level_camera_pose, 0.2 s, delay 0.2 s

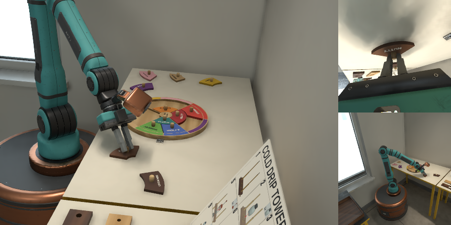R -95 659 1058, 40 76 -51, 79 0 61, 13. Base. Camera 687, 2 45 89, 100 -6 0
R476665514540576449579500561013 B500500500

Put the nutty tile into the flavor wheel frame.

R476663515540576449579500561000
